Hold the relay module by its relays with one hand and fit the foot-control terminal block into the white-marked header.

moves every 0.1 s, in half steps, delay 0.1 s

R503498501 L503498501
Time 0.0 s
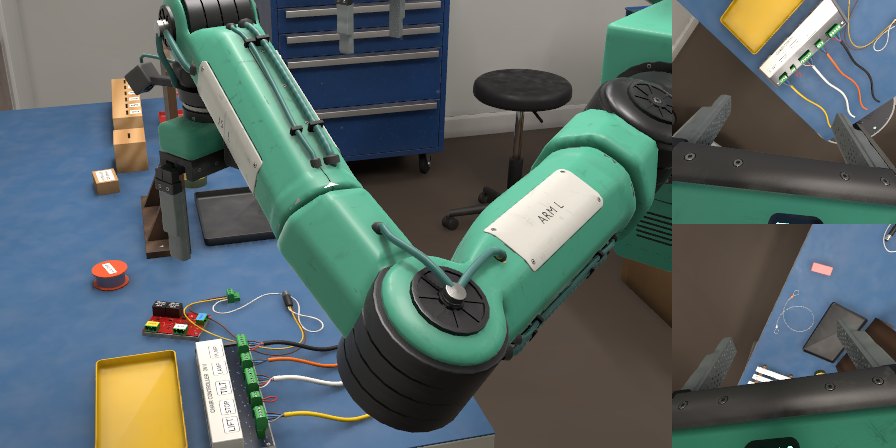C526 R511592591500600500435500424110e593550633 L469607457500600500566500575110e513591386

R503504501 L503502501
R504516499e496518498 L503514501e498516501
R504530499e497536499 L503530501e498532501
R503544501e497546499 L503544501e500542500
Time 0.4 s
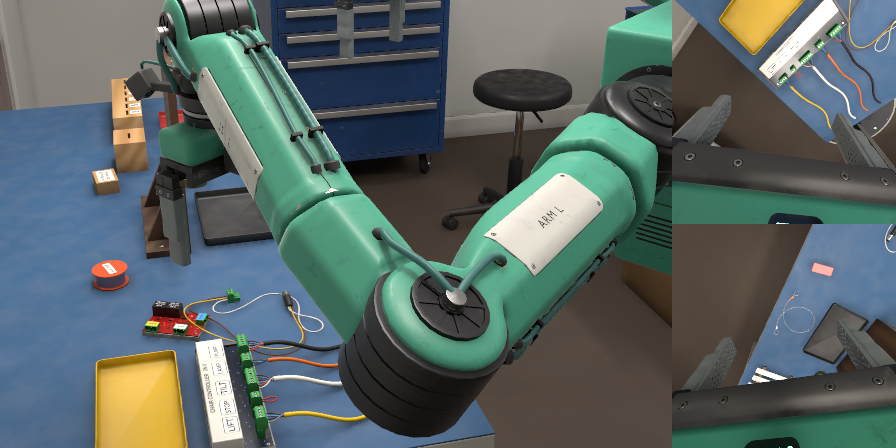C526 R511596591500600500435500424110e593553633 L469610457500600500566500575110e513594386

R501548502e497546499 L503546501e502542499
R503546501e497546499 L504544499e500542500
R504538499e497542499 L504538499e498540501
R504536499e497540499 L503536501e498538501
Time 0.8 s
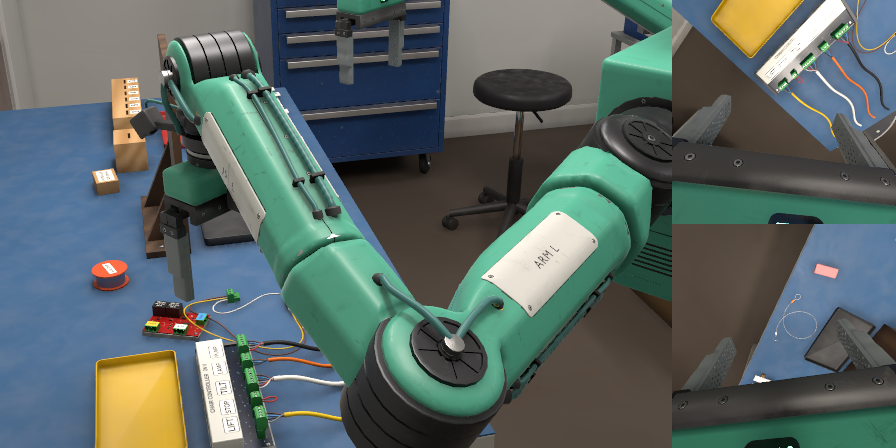C526 R511606591500600500435500424110e593563633 L469620457500600500566500575110e513603385

R503534501e499538498 L503534501e498534501
R503536501e498540497 L503536501e498536501
R503540501e498544497 L503540501e498542501
R503534501e498542497 L502534499e495544503
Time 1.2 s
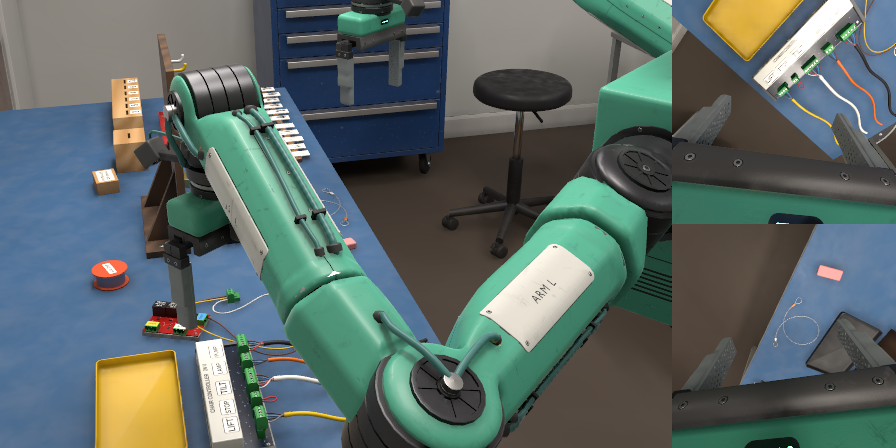C526 R511615591500600500434500424110e593571633 L469629458500600500566500576110e513611385

R503520501e497532495 L502520499e493532504
hold
hold
hold
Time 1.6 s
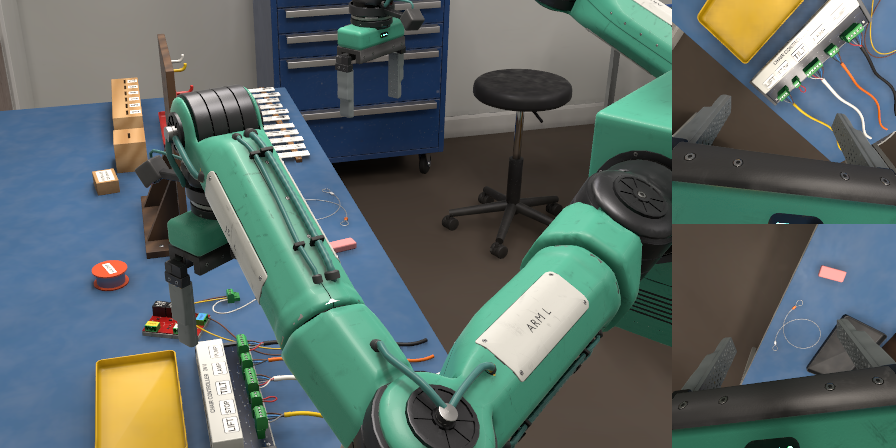C526 R511617591500600500434500424110e593575633 L468631457500600500566500576110e513616386

hold
hold
L493502522500496500460
L479506545500490500460
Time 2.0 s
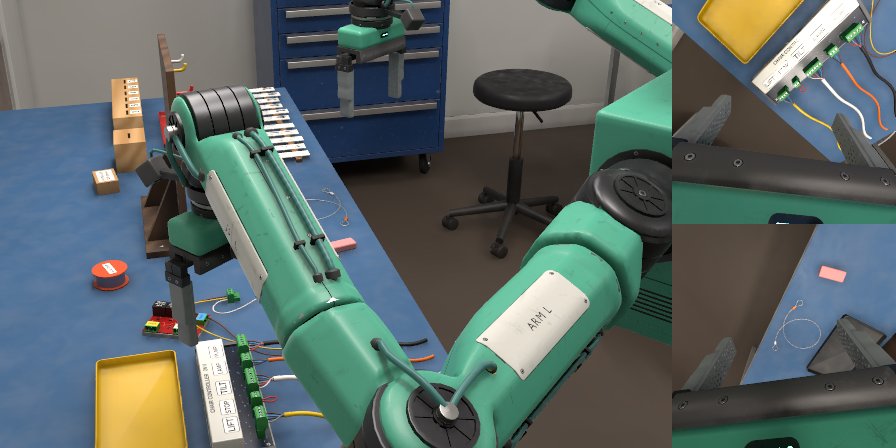C526 R511617591500600500434500424110e593575633 L468632459500600501565499576104e512615387

R503500501 L466512568497486499460
L459516580497482499460
Re496502498 L455516585499480498467e442450557
L455518585499480498500e449434557
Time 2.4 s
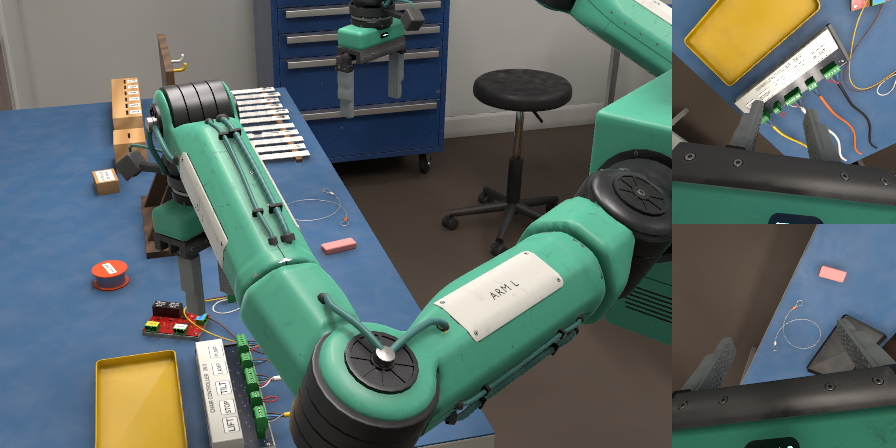C526 R511618591500600500434500424110e593575633 L461635472502600499557500582034e503610394

L451518590500478500500e450414566
L450520591498478501500e451416575
L455524585500480500500e457434576
L456530582500480500500e459440582
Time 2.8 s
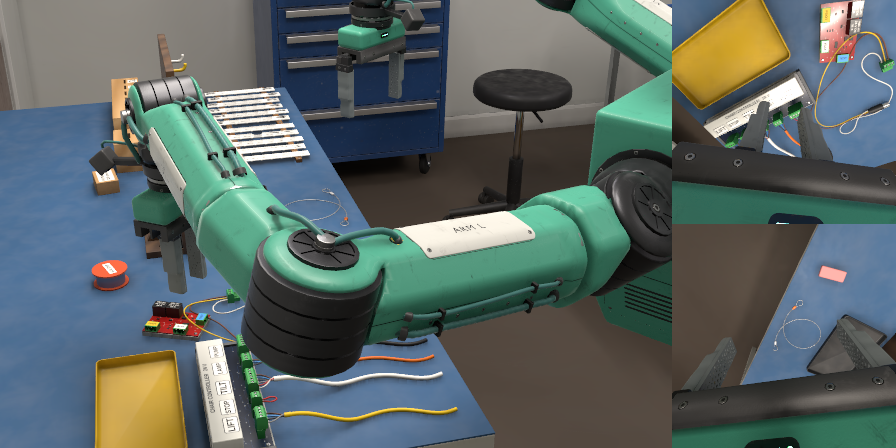C526 R511618591500600500435500424110e593575633 L449641493504600498542501591031e490592411

L457532581502480499500e462444587
L460536581502480499500e463454594
L462544577502482499500e467462596
L465552571502482499500e472466595
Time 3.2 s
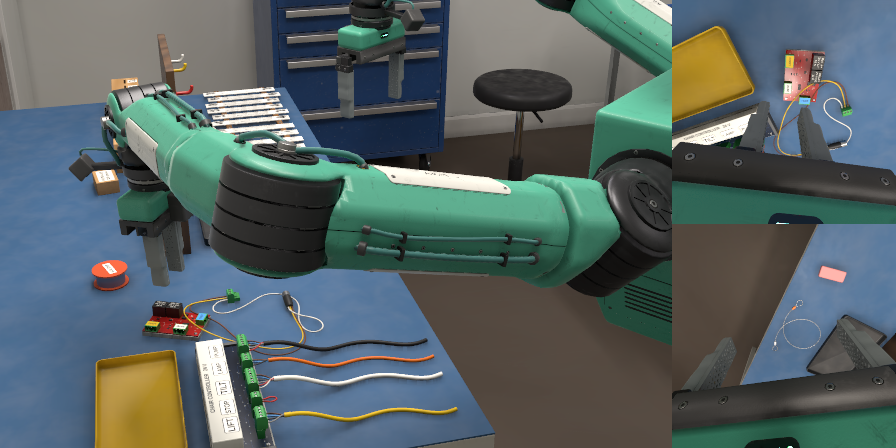C526 R511618591500600500434500424110e593575633 L440649509506600498529500596031e483581430

L474554551500484500500e480478578
L487548530500488500500e485496553
L496530512
hold
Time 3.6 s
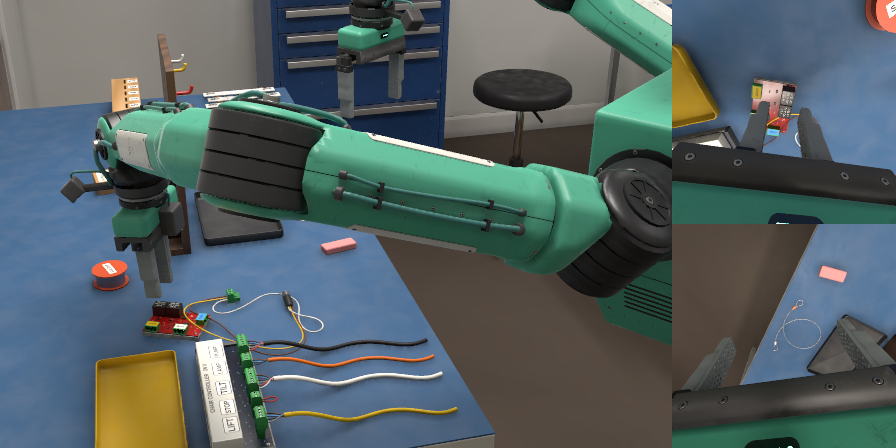C526 R511618591500600500434500424110e593575633 L436659517507600498520501598031e480578441

hold
hold
L503498501500498500500
L503498501
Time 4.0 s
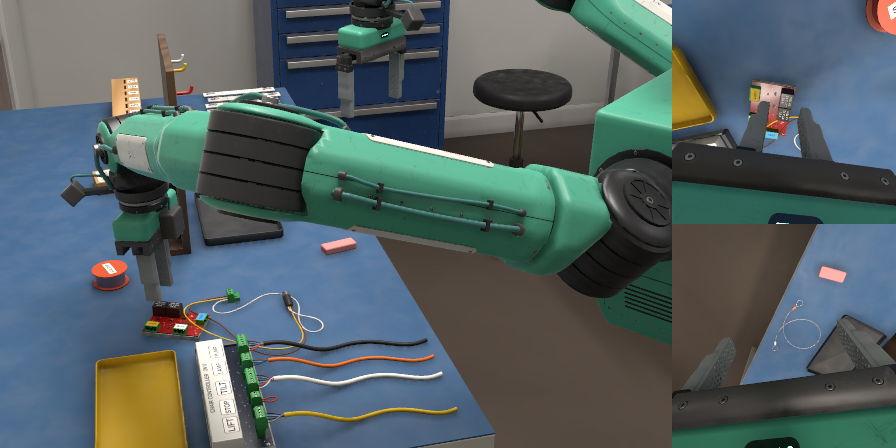C526 R511617591500600500434500424110e593575633 L436659517506600498520500598031e480578441

L504502502500500500500
L506510501e498498511
L507518503e498494516
L507522503e497496517
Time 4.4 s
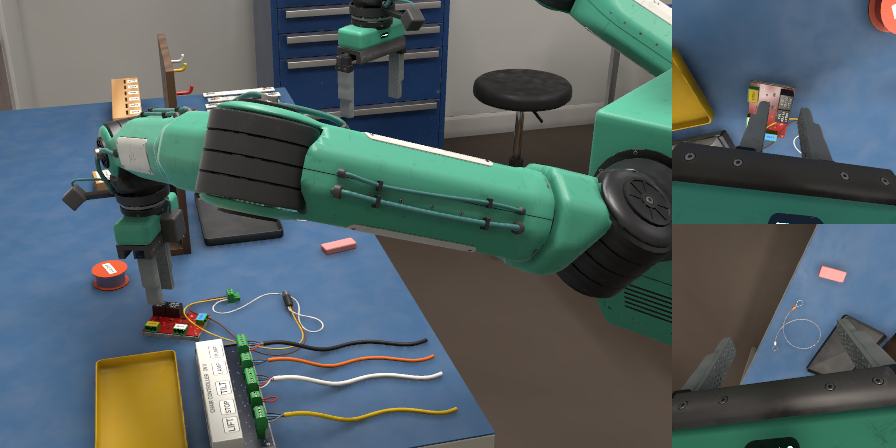C526 R511617591500600500434500424110e593575633 L436661517507600498519500598031e480578442

L506524501500498500500e495500515
L506522501
L504516499
L503510501
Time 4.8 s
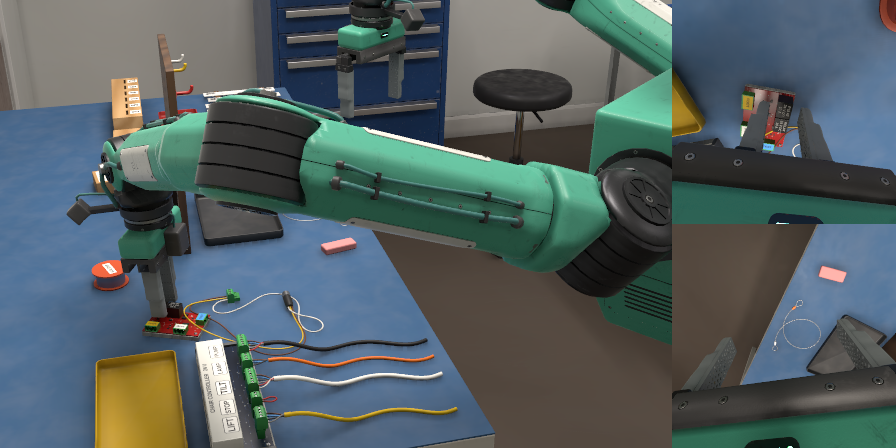C526 R511618591500600500435500424110e593575633 L437667517507600498519500598031e480578444

L503504501
hold
hold
L502498499500500500469
hold
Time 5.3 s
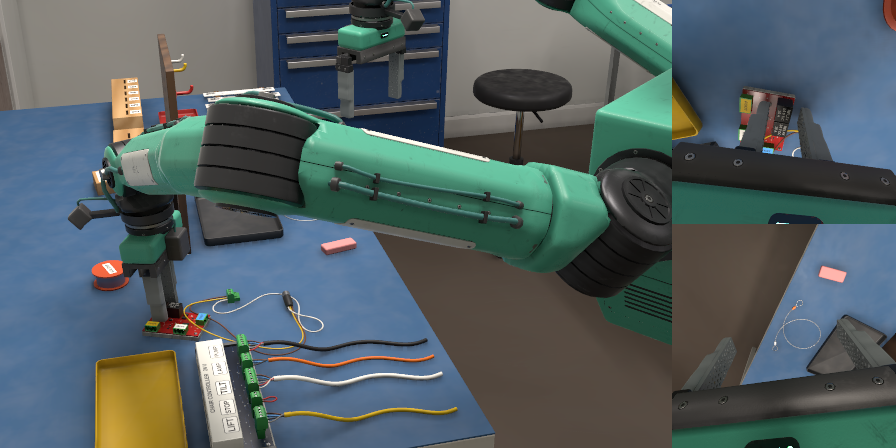C526 R511617591500600500435500424110e593575633 L437668517507600499519500598031e480578444

hold
hold
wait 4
L506496501
hold
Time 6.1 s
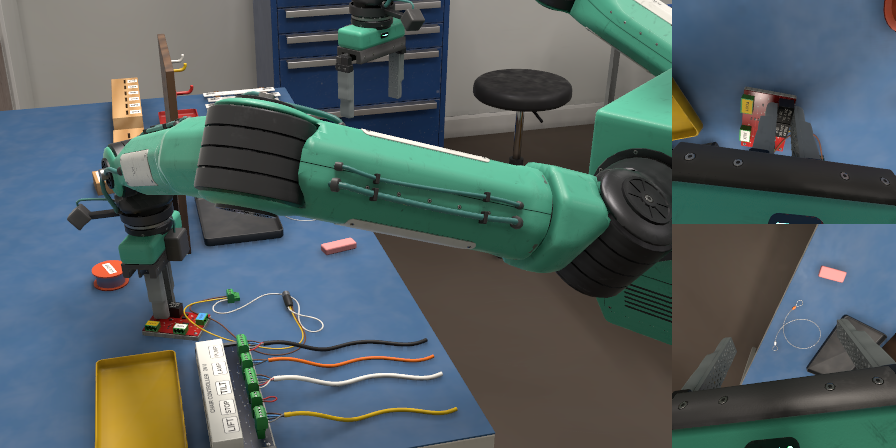C526 R511617591500600500434500424110e593575633 L437668517507600499519500598015e480578444

L504494499
hold
hold
L503490501501500509500
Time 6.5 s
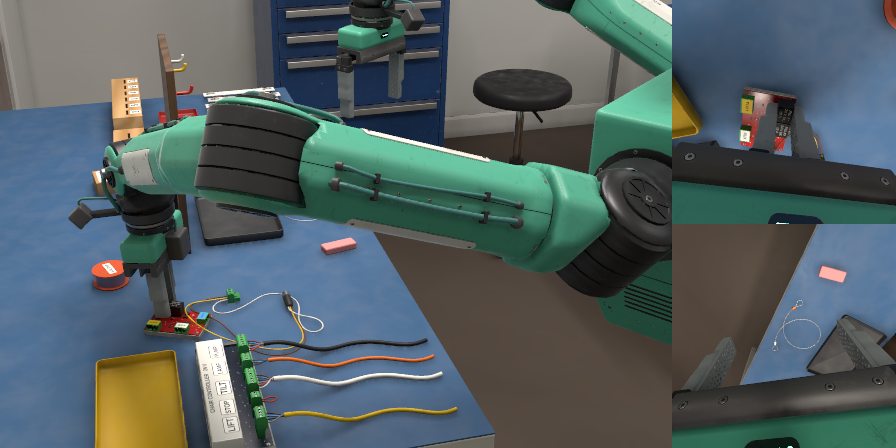C526 R511617591500600500434500424110e593575633 L437667517507600499519500598015e480578444

L504484499505500518500
L504478499506500527500
L505476497506500534500
L504474499506500539500
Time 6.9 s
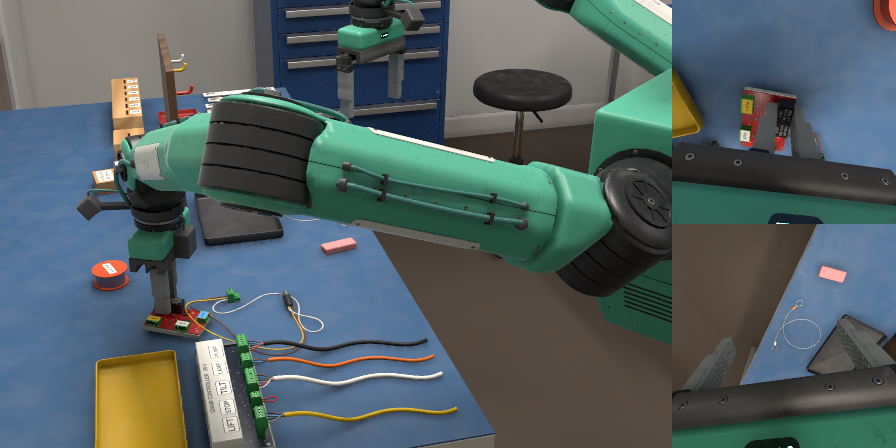C526 R511617591500600500435500424110e593575633 L438665517492600502519500598015e483575437

L504476499506500539500
L504478499507498536500
L503480498507498536500
L503480498506500539500
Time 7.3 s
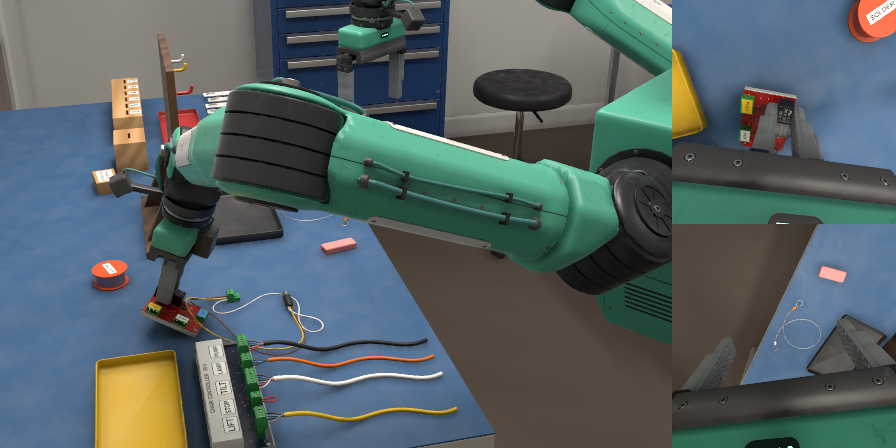C526 R511617591500600500434500424110e593575633 L438660517465593507518499598015e487571431

L506480498506500539500
L507482500506500539500e503506486
L506484498506500539500
L504486499506500539500
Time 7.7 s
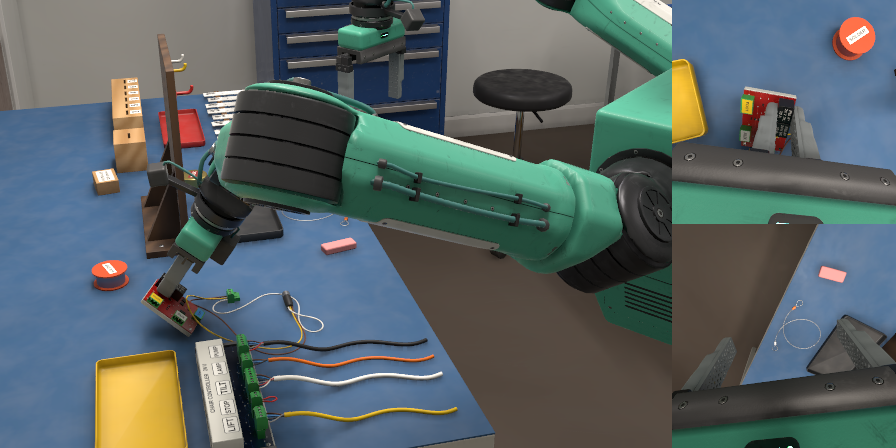C526 R511617591500600500435500424110e593575633 L439657517441580512518499598015e488572428

L503486501507500536500
L498488501507498536500
L491488501507498536500
L479490504504500528500
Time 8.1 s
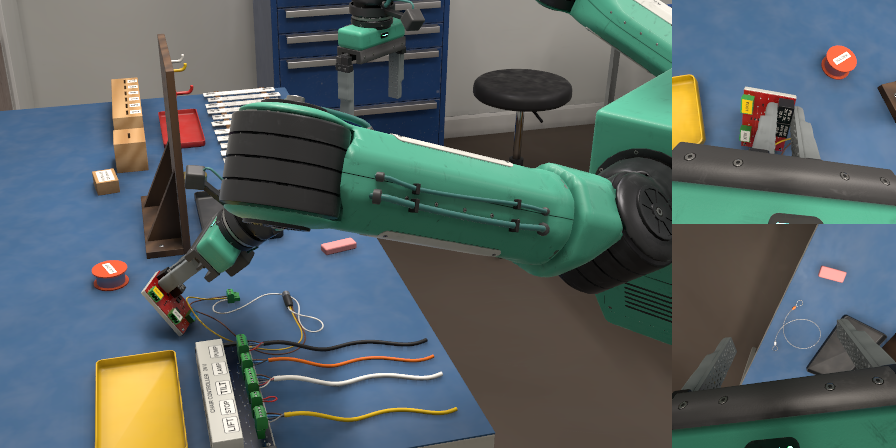C526 R511617591500600500434500424110e593575633 L439655517424563515518499598015e487574427

L467492508503502519500
L462494508502500511500
L467496508
L482494505
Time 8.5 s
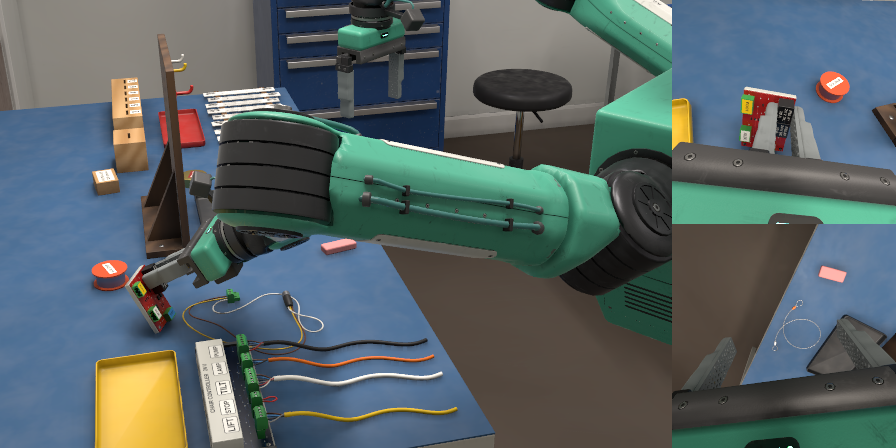C526 R511618591500600500434500424110e593575633 L432654518415550516518499598015e485577431

hold
hold
hold
L505490511498506494500
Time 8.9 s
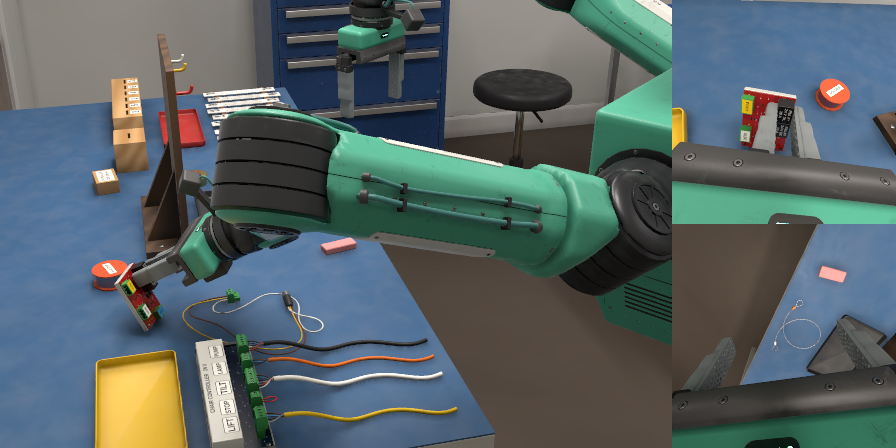C526 R511617591500600500434500424110e593575633 L430654519415551516518499598015e485577431

L510482522497510485500
L517478537493514476500
R503498501500500500460 L526480547492518469500
R499504498499506498460 L535486553491520468500
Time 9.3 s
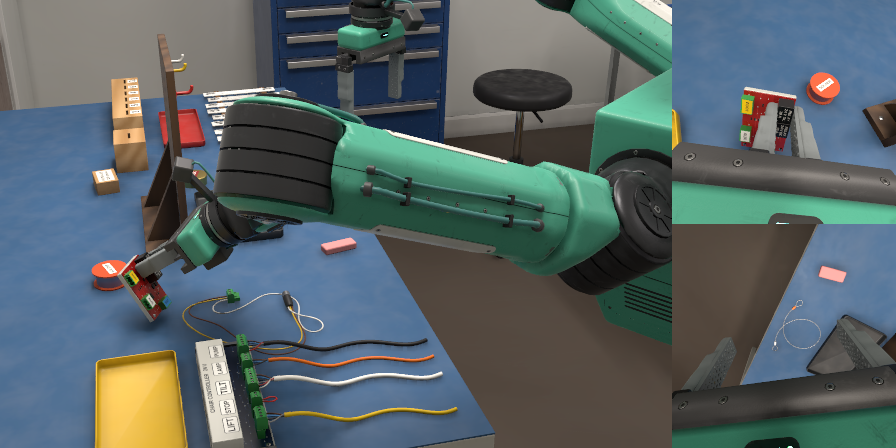C526 R511617591500600500434500424110e593575633 L432651524424562521526499597015e487570433

R496510493495512496460 L538492554489520469500
R492514488493516493468 L540498553487518470500
R488516486492520491500 L541500552487518470500
R487518484490522492500 L545504550487520470500
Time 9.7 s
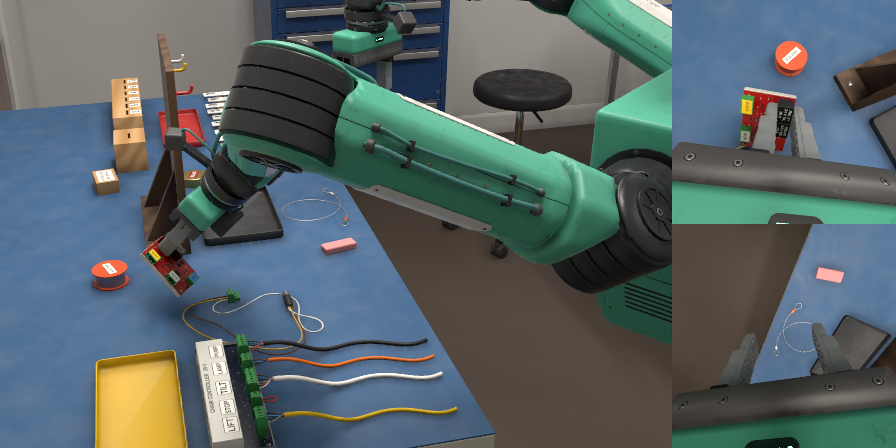C526 R509620590504600497428501431055e589577631 L440650535443578524539500592015e488562442

R487518484490522492500 L545508547486520471500
R488518486488522493500 L547512546485520469500
R488516486488522493500 L546514544483520471500
R487518484488522493500 L546516541481518472500
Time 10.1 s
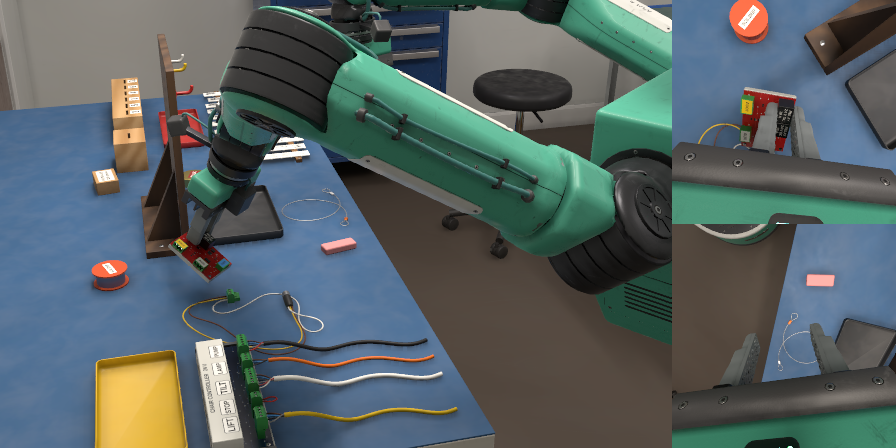C526 R506624587509599488417500444055e586581629 L449652545465591522552499586015e486560453

R486518483488522493500 L547518539481518472500
R487518484489522495500 L548522536481520474500
R487516484489522495500 L547528531481520474500
R487516484488522496500 L545532525479518475500
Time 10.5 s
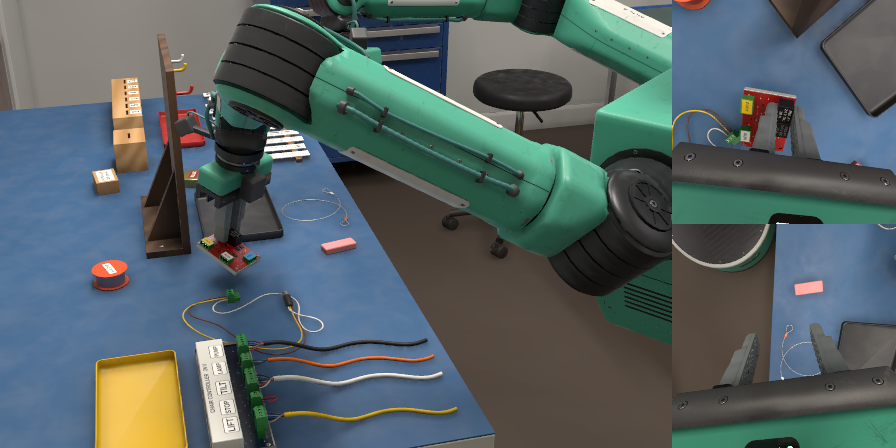C526 R502629583511597478409500458055e583585628 L458657553486598511563500578015e483564466

R487516484488522496500 L544536519477518477500
R486518486488522496500 L535534510481516482500
R485518484486522497500 L527530501486512486500
R488514486489520498500 L515520497492506491500
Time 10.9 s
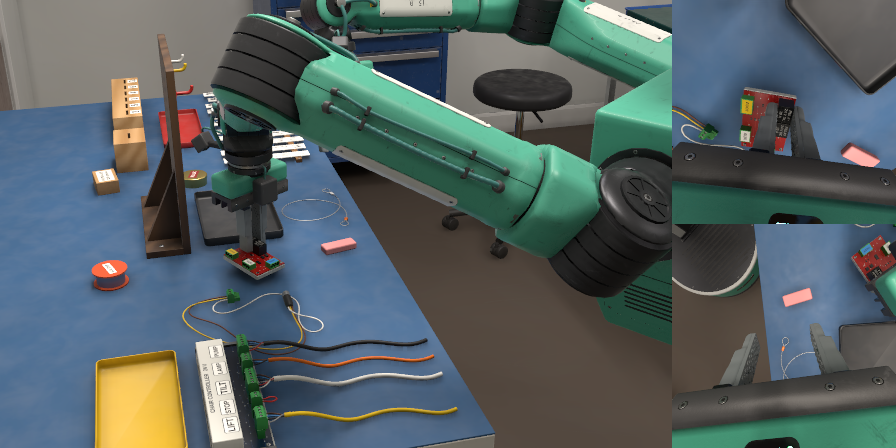C526 R498633580509594468404500473055e581590628 L466665556502600497572501569015e481569476

R493510490492514498500 L506512498498502497516
R498504494496508501500
R501500497
hold
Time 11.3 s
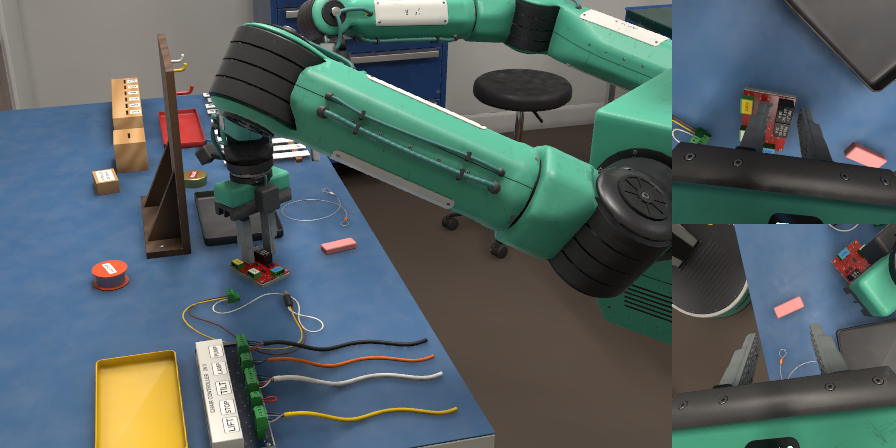C526 R497635578507592462402500482055e581592628 L467668556505600495574500568031e481570477

hold
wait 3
R506496501
hold
hold
